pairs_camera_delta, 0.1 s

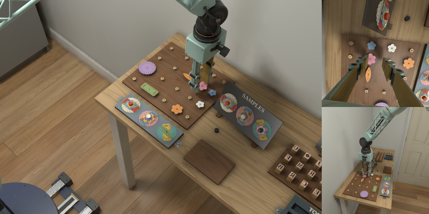R 148 -96 1441, 0 59 81, -68 59 -43, 48. Base. Camera 1185, -1 -58 -81

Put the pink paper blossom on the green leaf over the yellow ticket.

position x=+10 y=-11 z=+8 rotation rx=+0.4 ry=+0.4 rz=-1.1 | base forward=+0 left=+0 turn_left=+0.0
